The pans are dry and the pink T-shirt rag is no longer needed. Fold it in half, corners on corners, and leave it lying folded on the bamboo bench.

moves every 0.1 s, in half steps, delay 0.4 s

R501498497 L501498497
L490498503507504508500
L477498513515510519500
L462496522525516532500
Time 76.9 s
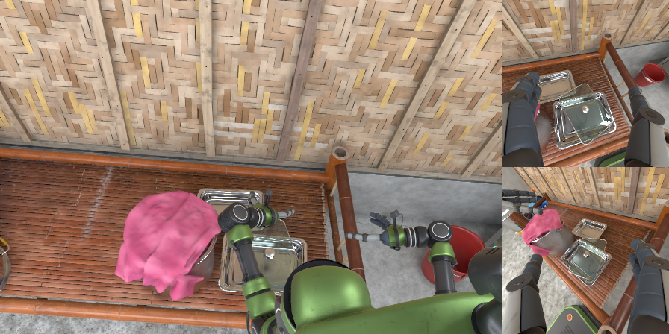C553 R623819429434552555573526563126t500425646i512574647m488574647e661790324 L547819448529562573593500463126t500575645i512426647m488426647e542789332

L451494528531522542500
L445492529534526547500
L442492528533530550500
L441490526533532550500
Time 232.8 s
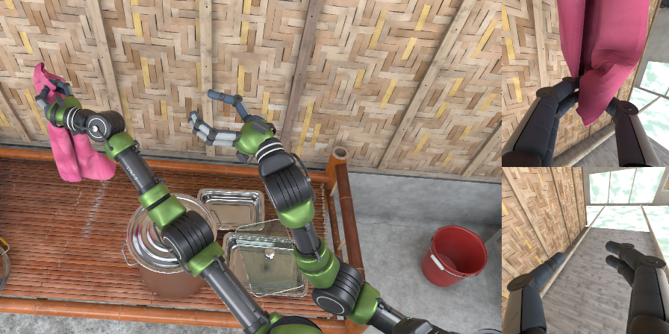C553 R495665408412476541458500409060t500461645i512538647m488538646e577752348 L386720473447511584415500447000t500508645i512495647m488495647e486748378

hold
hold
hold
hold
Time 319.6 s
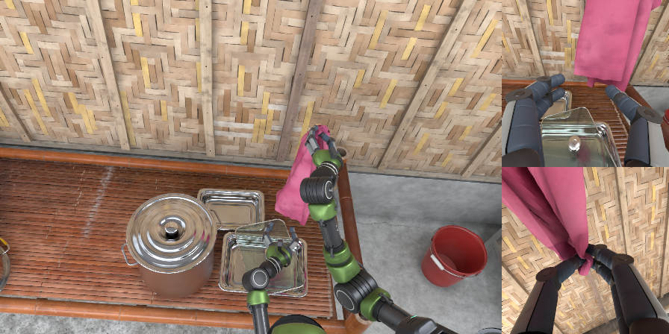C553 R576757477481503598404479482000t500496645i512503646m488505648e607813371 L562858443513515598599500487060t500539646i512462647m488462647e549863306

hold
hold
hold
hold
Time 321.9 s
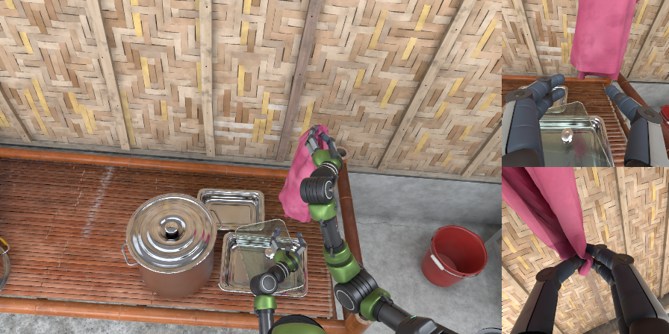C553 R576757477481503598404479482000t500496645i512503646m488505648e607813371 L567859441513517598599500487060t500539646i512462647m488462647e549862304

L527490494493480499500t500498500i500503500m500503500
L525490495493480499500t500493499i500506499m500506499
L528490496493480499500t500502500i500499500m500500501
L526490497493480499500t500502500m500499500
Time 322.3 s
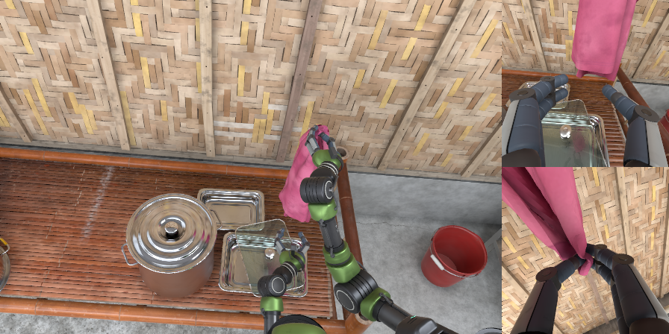C553 R576757477481503598404479482000t500496645i512503646m488505648e607813371 L571858440501522598600499499048t500533645i512468647m488467647e548862301

L526490497493480499500i500498500
L526490497493480499500
L526490497493480499500
L526492497494480501500
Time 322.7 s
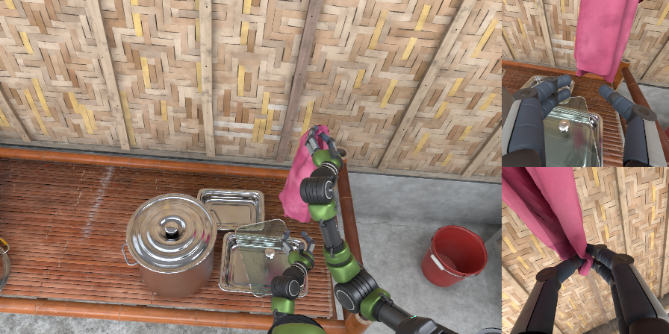C553 R576757477481503598404479482000t500496645i512503646m488505648e607813371 L574857440491526596600499509042t500530645i512471646m488471647e547862302

L526490497496480500500
L525492500498478501500
L524492502501478502500
L525492507503478501500
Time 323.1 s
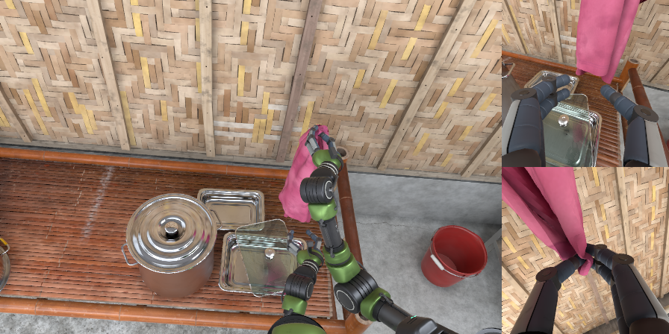C553 R576757477481503598404479482000t500496645i512503646m488505648e607813371 L578856440480530593598500521045t500532645i512470646m488469646e546863305

L526490508504478502500
L527492510503480501500
L527492510504480502500
L526492513503478501500
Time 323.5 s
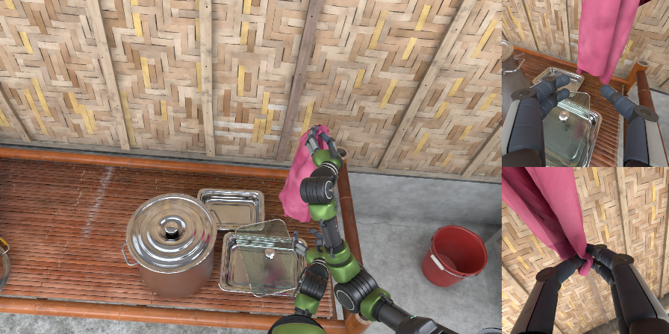C553 R576757477481503598404479482000t500496645i512503646m488505648e607813371 L582855440468531590594501534045t500532645i512470646m488469646e548863310

L524492514503478501500
L524492518503478501500
L524492518504480502500
L524492518504480502500
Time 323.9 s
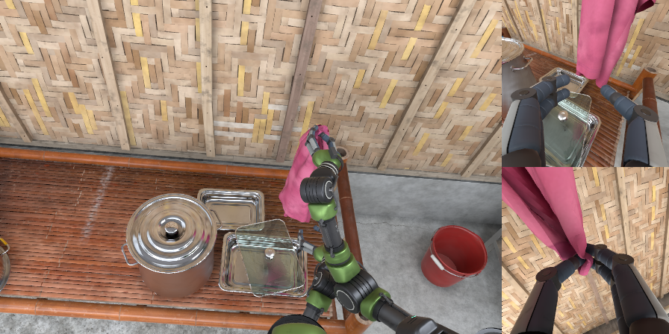C553 R576757477481503598404479482000t500496645i512503646m488505648e607813371 L586853442455528585588501547045t500532645i512470646m488469646e552863317

L521492516503484501500
L513494511502488499500
L507496505
L503498501500498500500
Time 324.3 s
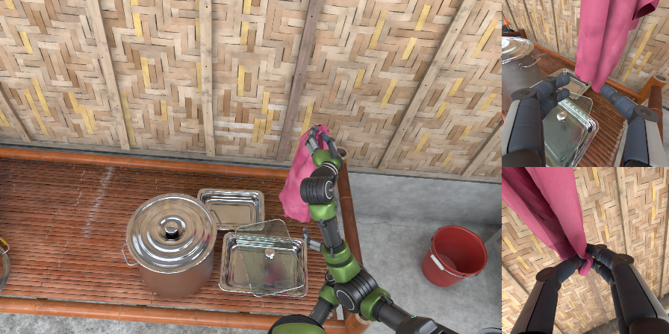C553 R576757477481503598404479482000t500496645i512503646m488505648e607813371 L590852445446527579583500556045t500532645i512470646m488469646e558861324

hold
hold
hold
hold
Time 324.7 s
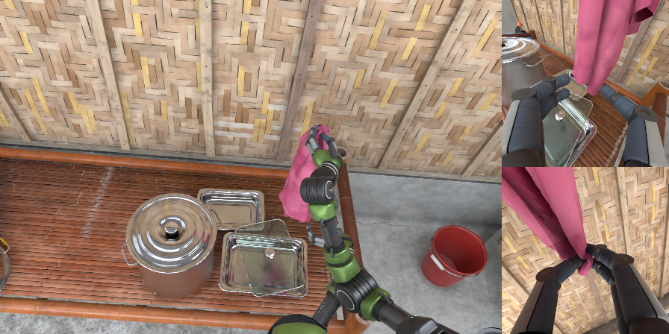C553 R576757477481503598404479482000t500496645i512503646m488505648e607813371 L592852447440526576579500562045t500532645i512470646m488469646e561860328

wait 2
L487502501
L475504505
L466506508
L466506513
L465508515
L468510521
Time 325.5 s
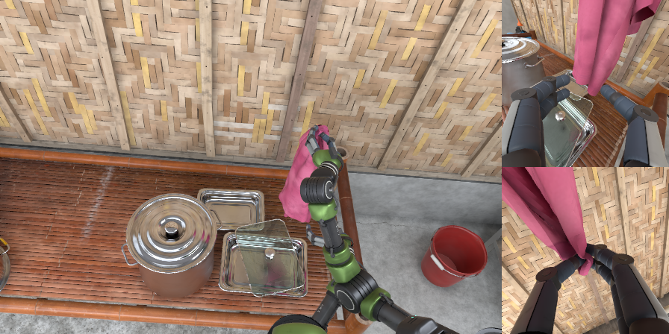C553 R577757477481503598404479482000t500496645i512503646m488505648e607813371 L590852448440526576579500562045t500532645i512470646m488469646e560861327

L472510523
L475510526
L478508526
L483506526
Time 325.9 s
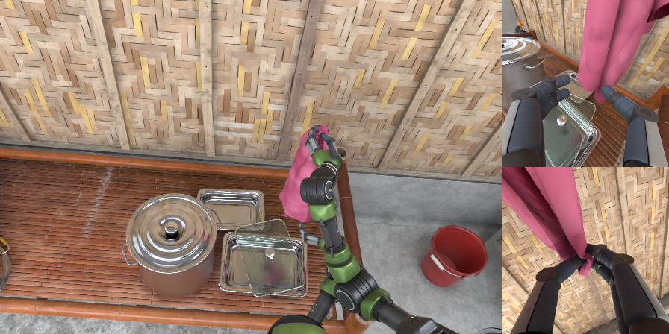C553 R576757477481503598404479482000t500496645i512503646m488505648e607813371 L584854451440526576579500562045t500532645i512470646m488469646e558861327

L488504519
hold
hold
hold
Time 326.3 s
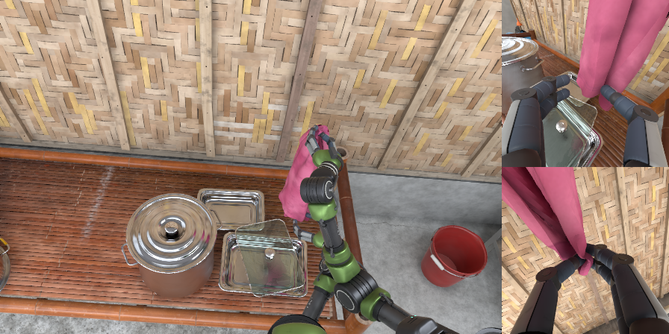C553 R576757477481503598404479482000t500496645i512503646m488505648e607813371 L579856456440526576579500562045t500532645i512470646m488469646e558861329

hold
hold
L503496501t500496500i500505500m500505500
L503496505
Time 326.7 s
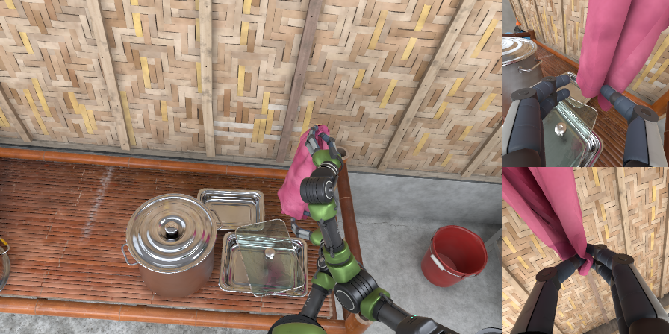C553 R576757477481503598404479482000t500496645i512503646m488505648e607813371 L578856457440526576579500562045t500532645i512470646m488469646e558860329

L502494508t500496500i500505500m500505500
L502496508t500496500i500505500m500505500
L501496506t500496500i500505500m500505500
L501496506t500496500i500505500m500505500
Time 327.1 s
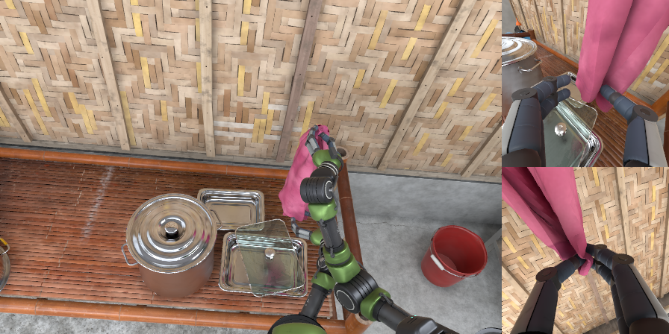C553 R576757477481503598404479482000t500496645i512503646m488505648e607813371 L579856457440526576579500562039t500529645i512473646m488473646e558860330

L501494506t500496500i500505500m500504500
L502494508t500496500i500505500m500504500
L502496508t500496500i500505500m500504500
L504498507t500496500i500505500m500504500
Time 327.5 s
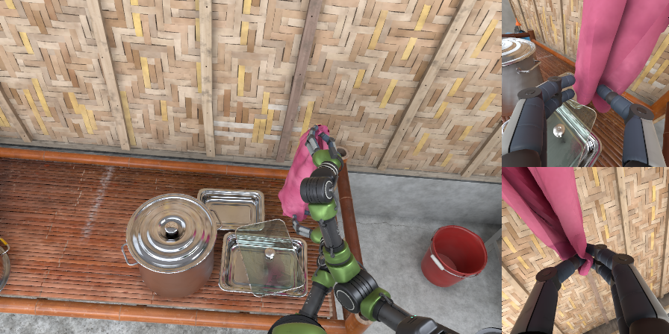C553 R576757477481503598404479482000t500496645i512503646m488505648e607813371 L579855459440526576579500562029t500524645i512478646m488478646e559860331

L505498504t500496500i500505500m500504500
L505498501t500496500i500505500m500504500
L505498501t500496500i500505500m500505500
L505498501t500496500i500505500m500505500
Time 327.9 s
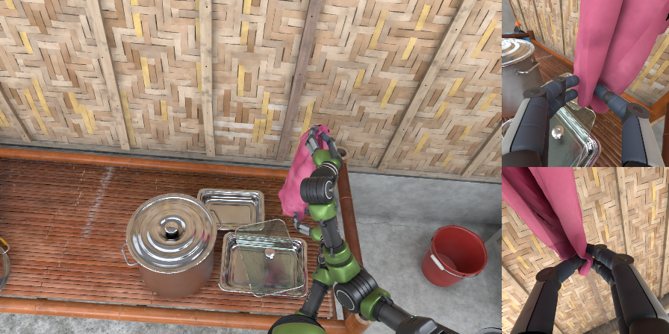C553 R576757477481503598404479482000t500496645i512503646m488505648e607813371 L579855461440526576579500562019t500519645i512484647m488483646e560860332

L505498501t500496500i500505500m500505500
L505498501t500496500i500505500m500505500
Lt500496500i500505500m500505500
Lt500496500i500505500m500505500
